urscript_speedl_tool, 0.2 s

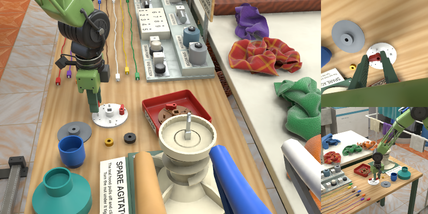R -169 621 753, 1 100 0, 4 0 100, 30. Camera 665, 1 64 77, 100 -1 0

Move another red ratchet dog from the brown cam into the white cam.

speedl(in_tool([0.009, 0.002, 0.051, 0.00, 0.00, 0.00]), a=5)
rq_move(187)
